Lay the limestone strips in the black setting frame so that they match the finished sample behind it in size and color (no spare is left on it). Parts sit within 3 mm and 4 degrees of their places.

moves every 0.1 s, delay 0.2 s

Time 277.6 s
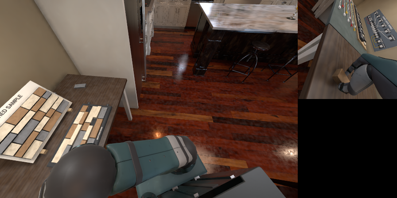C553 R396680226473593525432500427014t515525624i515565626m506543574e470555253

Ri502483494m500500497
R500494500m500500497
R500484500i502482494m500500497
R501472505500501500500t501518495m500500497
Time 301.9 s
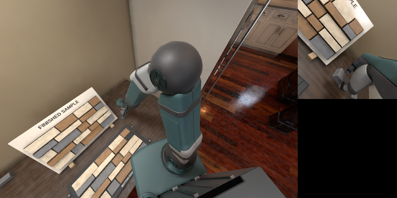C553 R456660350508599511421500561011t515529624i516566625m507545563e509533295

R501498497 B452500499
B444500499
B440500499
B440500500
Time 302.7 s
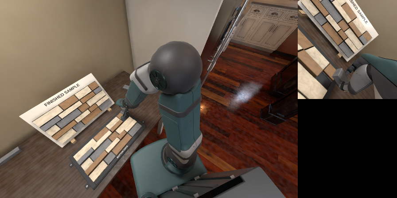C553 R456660350508599511421500561011t515529624i516566625m507545563e509533296

hold
hold
hold
hold
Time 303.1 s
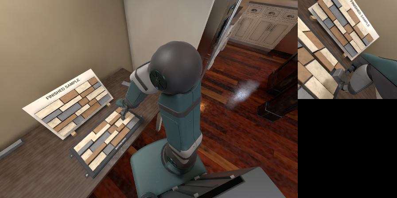C553 R456660350508599511421500561011t515529624i516566625m507545563e509533296

hold
hold
R495502505
R491505510
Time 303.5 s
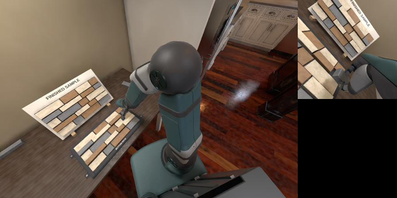C553 R456660350508599511421500561011t515529624i516566625m507545563e509533295

R486509515
R485511517
R489513512
R495512505
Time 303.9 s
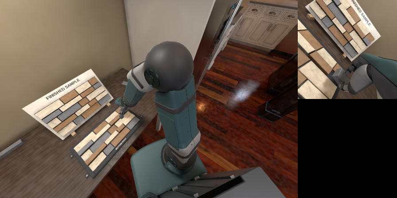C553 R452662354508599510421500561011t515529624i516566625m507545563e505535299

R499507501
R500502500
hold
Rt503519494
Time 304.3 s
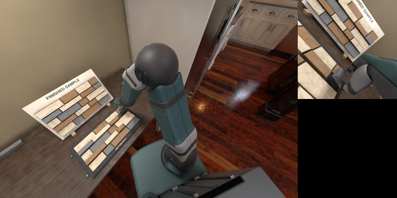C553 R449667357508599510421500561011t515529624i516566625m507545563e501538304

R500501500
R501506500500501500500
R501511501499502501500
R501514501
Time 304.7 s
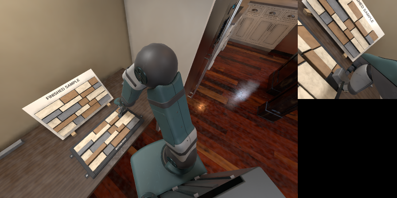C553 R449667357508599510421500561011t516529624i516566625m507545563e500538304

R501515500
R500513500
R500510500
R500508500
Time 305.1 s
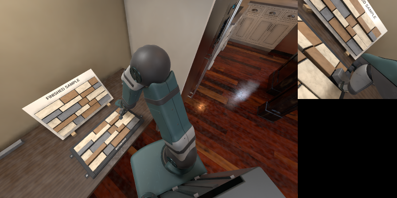C553 R450673357508599509422500562011t516529624i516566625m507545563e497541308

R501506500t501514496i501487496
Rt500505499i500495499
Rt500499500i500501500
Rt500497500i501503500
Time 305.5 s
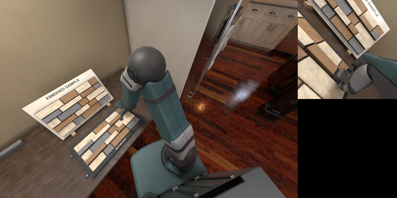C553 R450676357507599510422500562012t516529624i515566625m507545563e495543310

R500501500t500495500i501504500
R500500500t499493500i500505500m500499505
Ri500503500m500498507
Rm500499507
